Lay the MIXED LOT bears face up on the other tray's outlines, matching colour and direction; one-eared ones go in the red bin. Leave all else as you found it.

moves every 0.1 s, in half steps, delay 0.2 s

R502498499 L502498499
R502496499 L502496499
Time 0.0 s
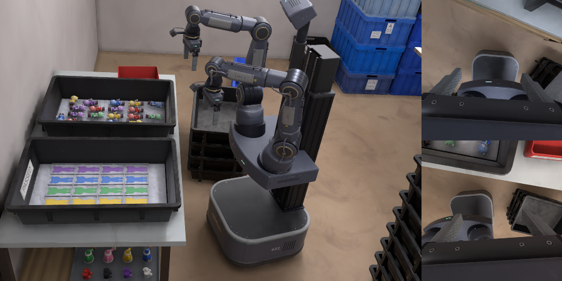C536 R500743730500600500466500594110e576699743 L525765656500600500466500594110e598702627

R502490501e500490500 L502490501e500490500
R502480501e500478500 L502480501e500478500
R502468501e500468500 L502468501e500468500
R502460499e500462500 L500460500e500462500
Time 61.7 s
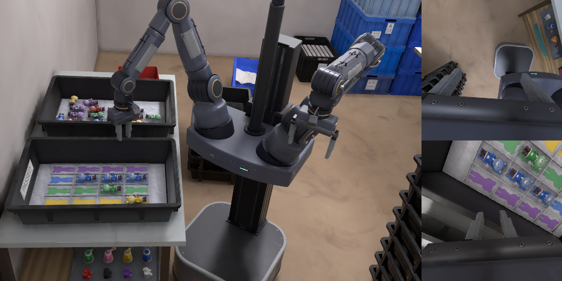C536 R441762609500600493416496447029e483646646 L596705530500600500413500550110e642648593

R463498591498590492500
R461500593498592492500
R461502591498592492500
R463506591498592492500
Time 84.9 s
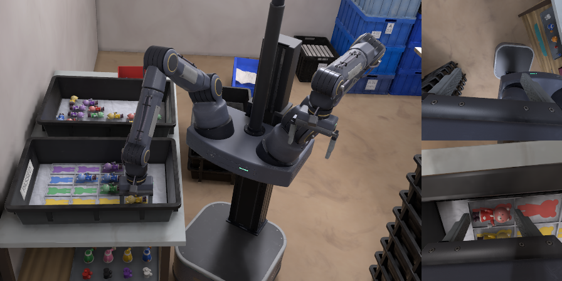C536 R464787538501600491401500488081e478669595 L596705530500600500413500550110e642648593

R470420595503522497473
R463440614503530497500
R460456623503536497500
R459470627503540497500
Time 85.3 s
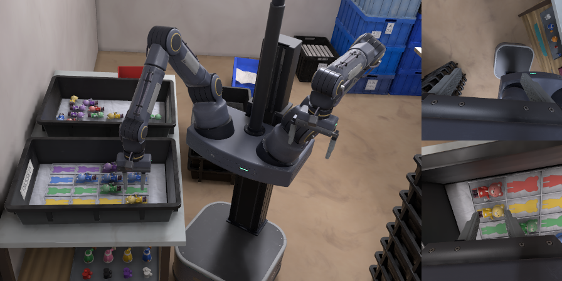C536 R459769552501600492400501500040e479656613 L596705530500600500413500550110e642648593

R458476632503542497500
R460484629504540499500
R458488632504540499500
R458492632503540497500
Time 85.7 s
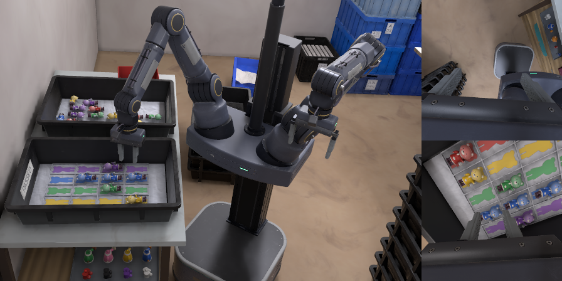C536 R450763579501600493404503529040e480649632 L596705530500600500413500550110e642648593

R459494634503542497500
R458498632504542499500
R458498632504540499500
R458498632504540499500
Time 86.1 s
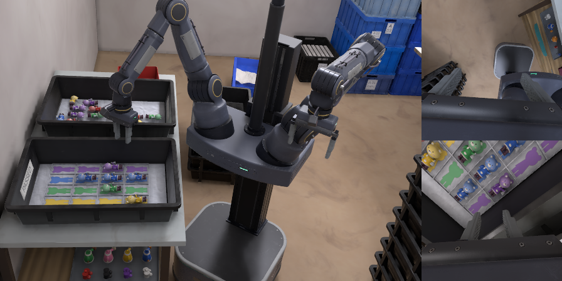C536 R441761607501600495418504556040e483647646 L596705530500600500413500550110e642648593

R458500632504540499500
R460502629504540499500
R458504630504540501500
R457510632504542501500
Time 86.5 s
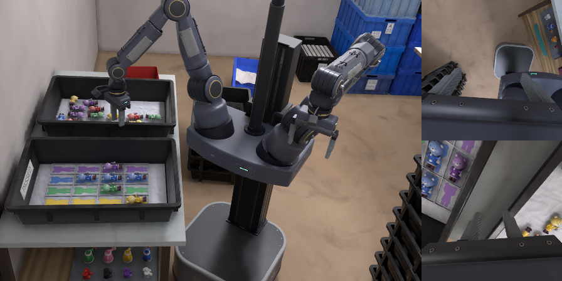C536 R432762634501600497437503578040e483647651 L596705530500600500413500550110e642648593

R458518630504540501500
R461532625504538499500
R462544622502534499500
R469558597502524501500
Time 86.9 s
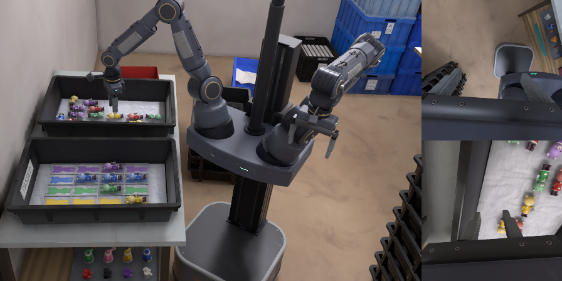C536 R423765662500600499463501593040e474652649 L596705530500600500413500550110e642648593

R476570574502516501500e426558504
R487562540501508502500e444548502
R495546518
R501524504
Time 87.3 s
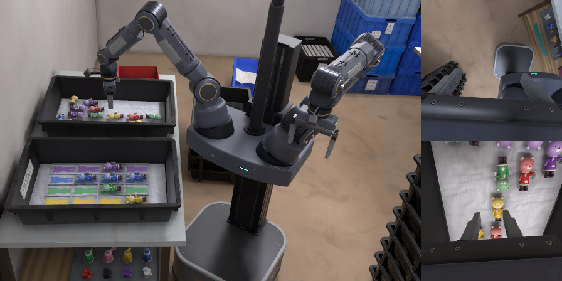C536 R417778681501600500479500598040e459663650 L595705530500600500413500550110e642648593

hold
hold
hold
hold
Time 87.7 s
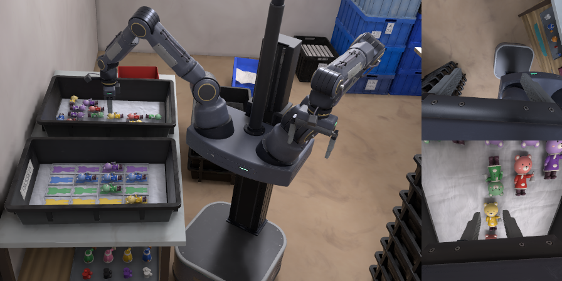C536 R416782682500600500480500598040e457665650 L595705530500600500413500550110e642648593

hold
R502498499
R504498499
hold
R502498499
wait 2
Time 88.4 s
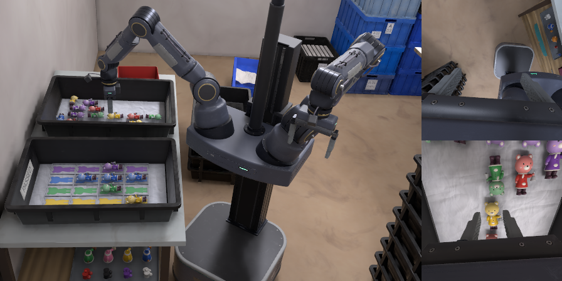C536 R416782682500600500479500598040e457665650 L595705530500600500413500550110e642648593

R500522500
R500544500
R501550502
R502538501500500500485
R502520501
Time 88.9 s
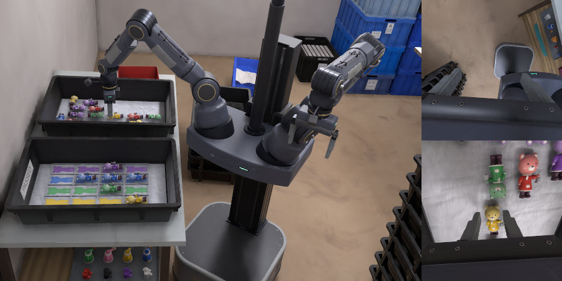C536 R416789682500600500479500598040e453669651 L595705530500600500413500550110e642648593

hold
hold
hold
hold
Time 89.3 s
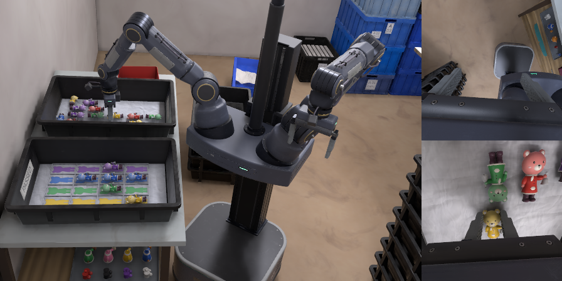C536 R416792682500600500479500598030e452671652 L595705530500600500413500550110e642648593

R502496499500500500492
R502482499
R501460498
R501432489
R501410475
R499410442500502500500
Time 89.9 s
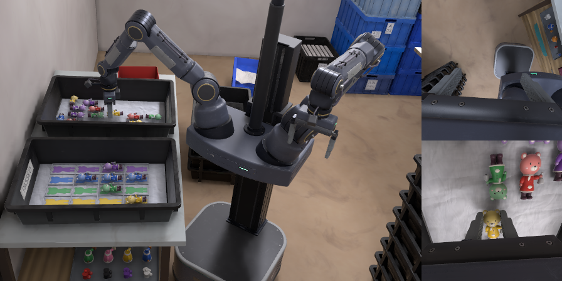C536 R416784681500600500479500598030e456666650 L595705530500600500413500550110e642648593

R497418407
R496436384
R497454373499502498500
R495468368500504500500
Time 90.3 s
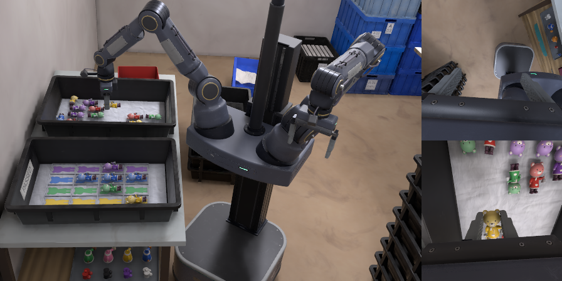C536 R415768663500600500480500598030e469655645 L596705530500600500413500550110e642648593

R495478368500504500500
R497484365
R497490365500502500500
R496494363500502500500e501512435
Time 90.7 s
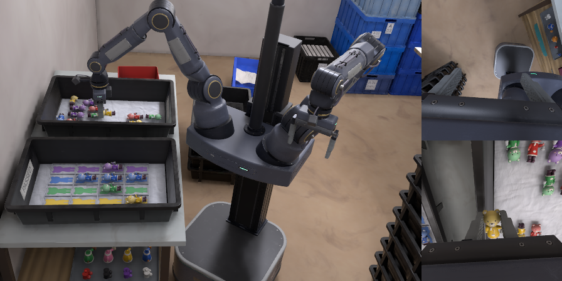C536 R414762635500600500483500598030e473652637 L596705530500600500413500550110e642648593

R495496366498504501500e497516430
R495500366
R495504368498502501500
R495506368500502500500
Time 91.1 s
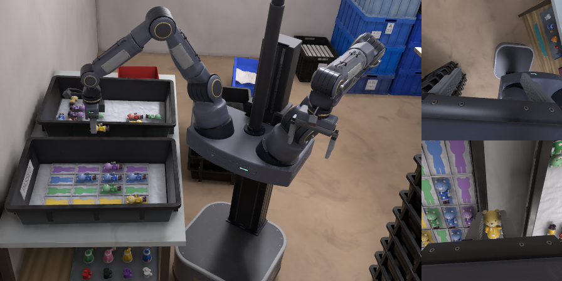C536 R413762606500600500485500599030e473655622 L595705530500600500413500550110e642648593

R495510368500502500500
R496516370498502501500
R498522369498504501500
R496534370
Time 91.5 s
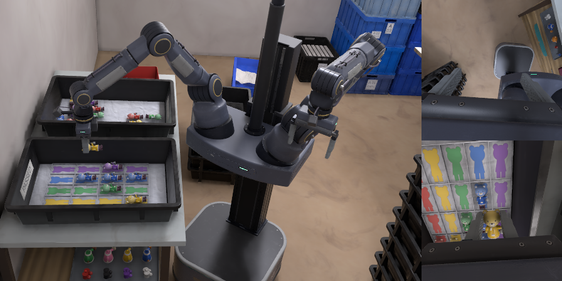C536 R412764578500600501486499599030e472664606 L596705530500600500413500550110e642648593

R496546378498502501500
R495560401
R497568428
R499560461
